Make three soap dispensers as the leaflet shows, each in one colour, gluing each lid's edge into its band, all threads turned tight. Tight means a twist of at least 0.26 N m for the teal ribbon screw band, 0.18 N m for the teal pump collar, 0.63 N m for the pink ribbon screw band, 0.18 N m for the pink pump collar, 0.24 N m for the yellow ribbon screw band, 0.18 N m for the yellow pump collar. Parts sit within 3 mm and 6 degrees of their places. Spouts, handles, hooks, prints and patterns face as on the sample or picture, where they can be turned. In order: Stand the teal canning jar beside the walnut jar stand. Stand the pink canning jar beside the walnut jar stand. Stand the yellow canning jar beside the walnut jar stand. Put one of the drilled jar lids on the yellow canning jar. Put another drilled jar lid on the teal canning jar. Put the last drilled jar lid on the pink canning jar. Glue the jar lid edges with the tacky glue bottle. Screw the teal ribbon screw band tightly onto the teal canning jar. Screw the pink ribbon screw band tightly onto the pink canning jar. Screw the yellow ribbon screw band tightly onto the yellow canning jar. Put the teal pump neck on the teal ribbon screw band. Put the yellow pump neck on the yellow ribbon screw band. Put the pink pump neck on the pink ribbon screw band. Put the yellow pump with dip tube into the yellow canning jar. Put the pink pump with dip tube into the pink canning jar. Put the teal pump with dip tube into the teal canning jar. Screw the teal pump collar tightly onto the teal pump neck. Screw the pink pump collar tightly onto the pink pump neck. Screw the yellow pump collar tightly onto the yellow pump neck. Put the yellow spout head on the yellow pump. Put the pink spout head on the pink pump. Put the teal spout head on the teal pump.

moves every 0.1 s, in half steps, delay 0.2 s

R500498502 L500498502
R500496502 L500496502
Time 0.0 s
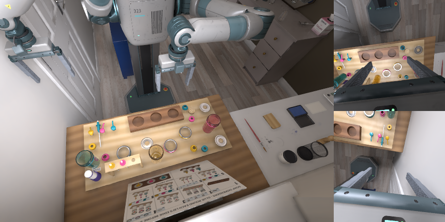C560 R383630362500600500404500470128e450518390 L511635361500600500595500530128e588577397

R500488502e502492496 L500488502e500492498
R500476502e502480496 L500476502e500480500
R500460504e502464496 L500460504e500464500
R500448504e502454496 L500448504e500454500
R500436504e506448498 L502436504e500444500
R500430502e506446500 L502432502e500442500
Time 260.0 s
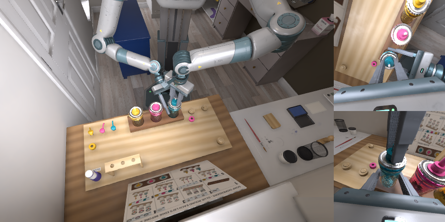C560 R518685355542553426413500451064e414642442 L517664358500600500427500568033e597568369

hold
hold
hold
hold
R502498502500500500518 L502498502500496500514
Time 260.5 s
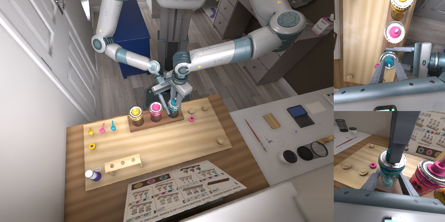C560 R518685355543553427414500450064e413642442 L517664357500600500441500581033e596567369

R501498504 L502496502500494500500
R496490511 L502484502500494500500
R488480523 L503468504
R471466547e459484519 L508444500500492500500
R455454569 L518428498500484500500
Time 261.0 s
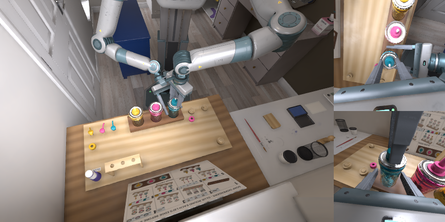C560 R518685356543553427414500450082e413642442 L517663357500600500439500579047e596567369

R429458582 L528434496500476500500
R409470582 L540450494500468500500
R396484558 L561470487500454500500e553476509
R395492524 L580484481500438500500e569488516
R406496472 L596506478500420500500e578504523
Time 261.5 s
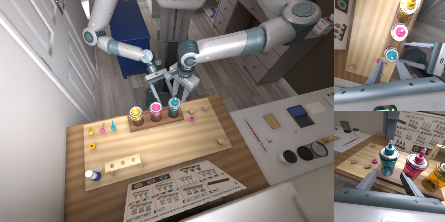C560 R505678369543553427414500450082e401637450 L521652356500600500429500570047e601561369

R424500430 L596534478500408500500e577526527
R452508406 L580574483500400500500e556550525
R480518404 L559608488500396500500
R505528417 L540632494500396500500
R519532433e536516446 L532640495500396498500
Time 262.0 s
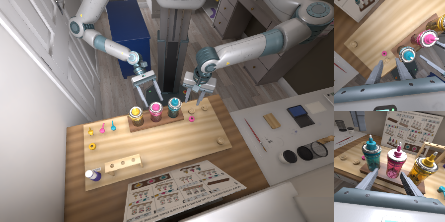C560 R489678361543553427414500449082e387626451 L538657352499600500402499519047e616562373

R524532448 L526632499500404498500
R523526463 L522616499498414498500
R516516476 L516590499498434500500
L512562500498454500500
L508534500498474500500
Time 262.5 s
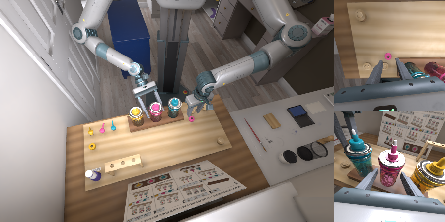C560 R492685348543553427414500450082e393629442 L544683351500600500411500454047e617581378

R500500502
hold
hold
L500498502500500500500
hold
L500504502
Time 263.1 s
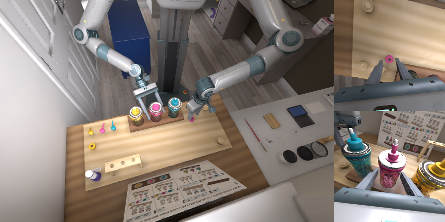C560 R493685347543553427414500450082e394629441 L545689350500600500419500441047e617587380

L500516502
L500530502
L500544502
L501546504
L501542504
L502528502
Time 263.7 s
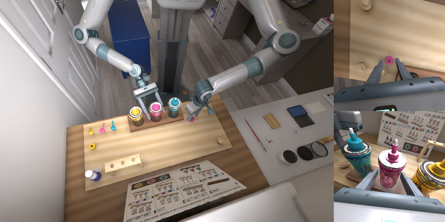C560 R493685347543553427414500450082e394629441 L545694350500600500419500441047e616589381

hold
L500506502
hold
hold
hold
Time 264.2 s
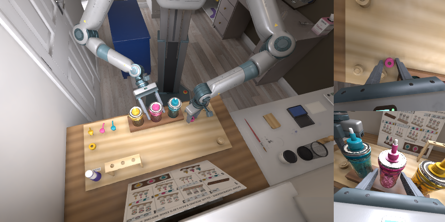C560 R493685347543553427414500450082e394629441 L545699350500600500419500441047e614593382

R500498502500500500460 L500498502500500500460
R500498502500500500460 L500498502500500500460
R500498502500500500460 L500498502500500500465
R500498502500500500490
R500498502500500500490
R500498502500500500490
L502496502
L500486502500498500500
L498472500500490500500e503482493
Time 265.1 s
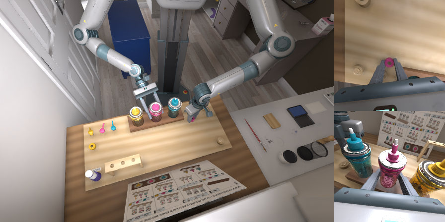C560 R493685347543553427414500449064e394629441 L545699350500600500419500441033e614593382

L491452494500468500500e500480492
L481438488500440500500e496476489
L472424481500412500500e489480488
L463414477500392500500e483480485
L458408476500380500500e476478483
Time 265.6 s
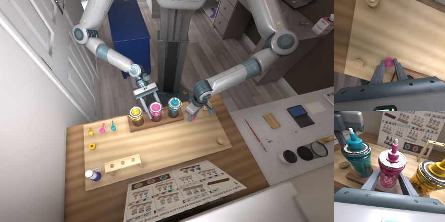C560 R493685347543553427414500449064e394629441 L543692349500600500433500426033e614590381

L458406474500376500500
L457406472500374500500
L457406472500374500500
L456406474500372500500
L456408474500372500500
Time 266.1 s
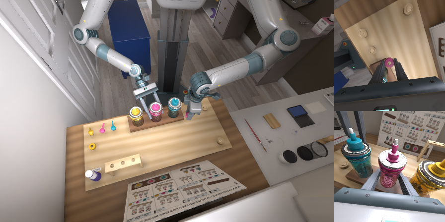C560 R493685347543553427414500449064e394629441 L535674344500600500509500400033e611586378

L456410476500372500500e457478480
L453416479500372500500e453478481
L449426488500374500500e449482482
L438438498500374500500e442492485
L431454510500374500500e434504489
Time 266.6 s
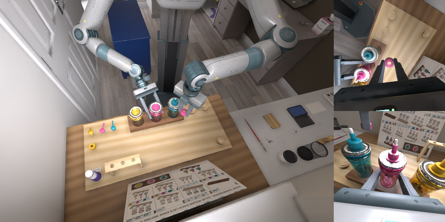C560 R493685347543553427414500449064e394629441 L526657338500600500582500443033e604582374

L422466520500372500500e429512492
L415480532500372500500
L410490539500372500500
L409494543500374500500
L409496543498378500500
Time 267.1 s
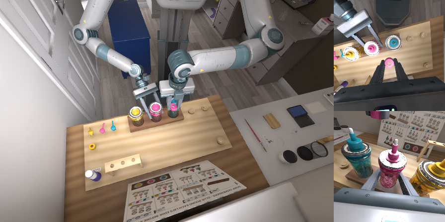C560 R493685347543553427414500449064e394629441 L511649341500600501596500527033e591582372

L421500541498390500500e427530511
L434502534498408500500e435524511
L456512523500436500500e455518509
L475518515500462502500
L489516508
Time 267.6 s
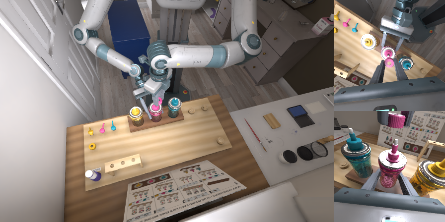C560 R493685347543553427414500449064e394629441 L494649348500600500551500586033e576589374

L497510505
hold
hold
hold
L502502502
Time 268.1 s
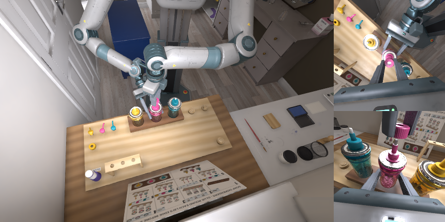C560 R493685347543553427414500449064e394629441 L491652350499600500540500591033e573591375

L502506502
L502508502500498498500
L502510502
L503514504
L503522504500500500500
L503530504
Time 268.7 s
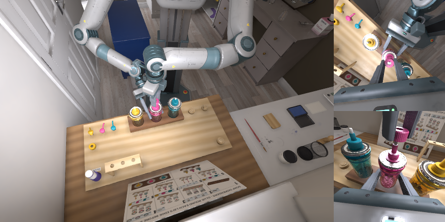C560 R493685347543553427414500450064e394629441 L491653349500600500540500592033e572592375

L502536502
L502534502
L500528502
L500522502
L503518504
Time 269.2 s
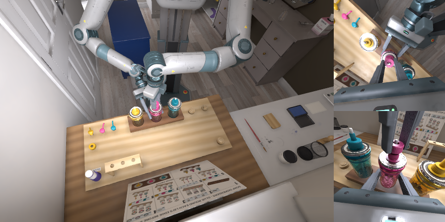C560 R493685347543553427414500450064e394629441 L491660349500600501540499592033e572595377

L503512504
hold
R502498502
hold
hold
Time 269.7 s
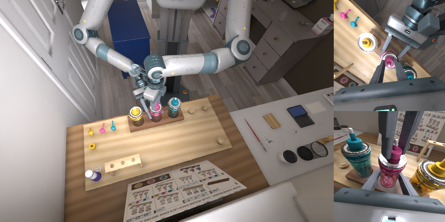C560 R493685347543553427414500450064e394629441 L491663350500600500540500592033e572597377

L502502502500522500500
L502502502500548500500
L502502502500586500500e500474488
L502502502500614500500
L502502502500634500500
L502502502500642500500
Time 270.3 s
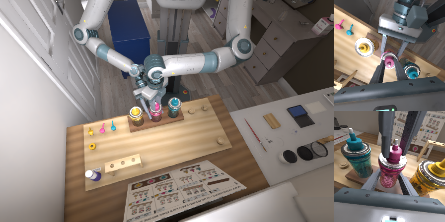C560 R493685347543553427414500450064e394629441 L491663349500600500564500577033e572595377

L503502504500646500500e499462484
L502502502500648500500
L502502502500648500500
L502502502500648500500
L502502502500648500500
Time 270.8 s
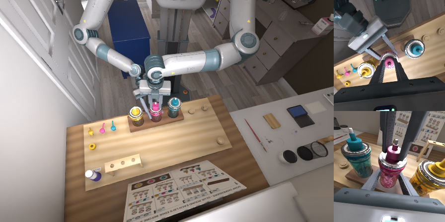C560 R493685347543553427414500450064e394629441 L491663350500600500600500490033e573588374

L502502502500648500500e494472491
L502502502498648500500
L502502502498646500500
L502502502498646500500
L502502502500646500500e493474493
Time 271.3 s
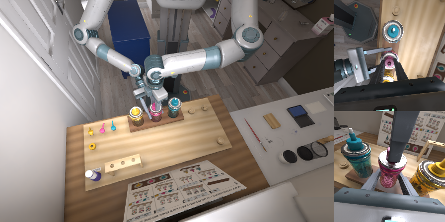C560 R493685347543553427414500450064e394629440 L491663350500600500545500411033e573582372

L502502502500648500500
L502502502500648500500
L502502502498648500500
L502502502498648500500e495480495
L502502502498648500500
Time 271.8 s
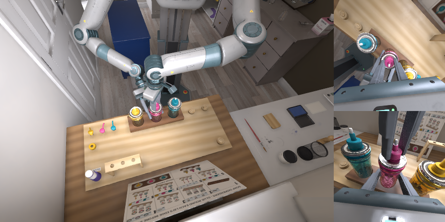C560 R493685347543553427414500450064e394629440 L491663350500600500449501414033e572578370

L502502502500648500500
L502502502500648500500
L502502502500648500500e495484497
L502502502500648502500
L502502502500644502500
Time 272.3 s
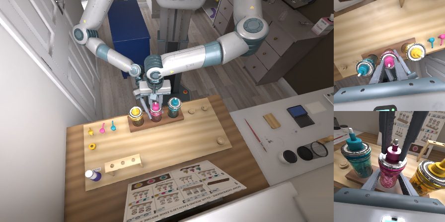C560 R493685347543553427414500450064e394629440 L491663350500600500400500498033e571574369

L502502502500624500500
L502502502500598500500
L500502502500564500500
hold
hold
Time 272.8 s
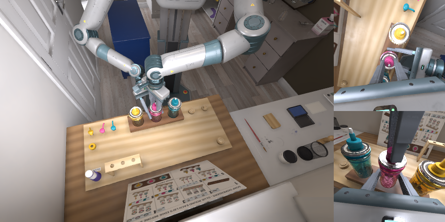C560 R493685347543553427414500450064e394629440 L491663350500600500433500574033e571571369

hold
hold
hold
L502500502500500500513
L502500502500496500500
L502498502500478502500e496496499
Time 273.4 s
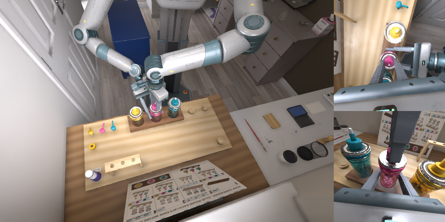C560 R493685347543553427414500450064e394629440 L491663350500600500441500580033e571571369

L503496504500452502500
L503496504500416500500
L501496504500388500500
L500498502500368500500
L502498502498358500500e503518504
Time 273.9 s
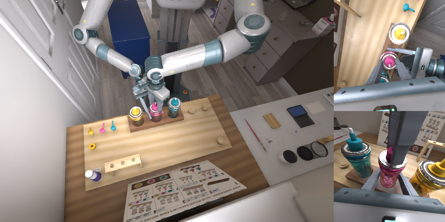C560 R493685347543553427414500450064e394629441 L491663349500600500425500566046e571571369

L502498502498354500500
L503498504500354500500
L503498504500354500500e496514503
L502498502500354500500
L502498502500354498500
